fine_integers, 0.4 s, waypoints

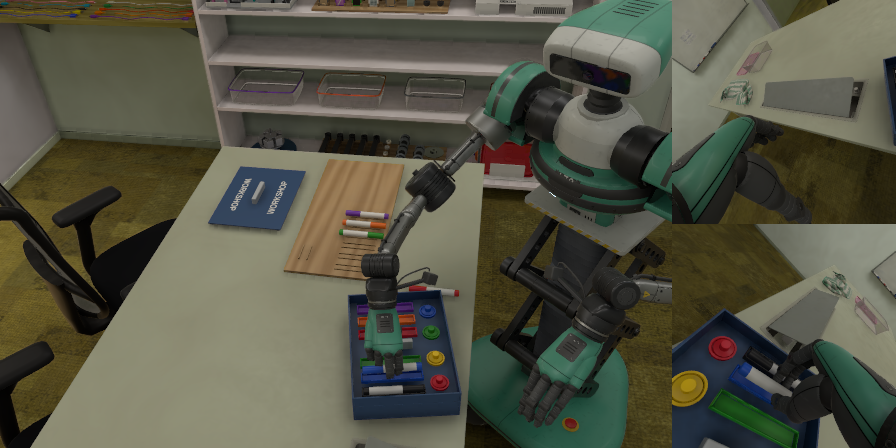R 633 -16 90, 0 0 -100, 61 79 0, 11, tips 15 33 125, 24 59 125, 7 60 126, -11 43 56, -22 42 50. L 552 294 246, 1 0 -100, -100 0 -1, 96, tips 15 12 123, 21 -106 124, 4 -106 125, -13 -107 122, -28 -104 102. Base. Camera 1216 642 1196, -45 -63 -63, -78 62 -6
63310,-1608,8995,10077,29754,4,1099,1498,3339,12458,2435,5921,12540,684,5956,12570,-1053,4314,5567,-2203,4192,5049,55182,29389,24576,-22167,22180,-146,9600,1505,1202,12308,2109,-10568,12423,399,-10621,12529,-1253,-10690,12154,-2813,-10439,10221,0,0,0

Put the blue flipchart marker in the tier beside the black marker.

63353,-1609,7373,10074,29752,11,0,1648,4139,12208,2285,5521,12390,634,5556,12370,-1030,4259,5591,-2144,4145,5132,55166,29376,24593,-22166,22180,-146,9600,1505,1202,12307,2109,-10567,12423,399,-10621,12530,-1253,-10690,12154,-2813,-10439,10221,7,0,2
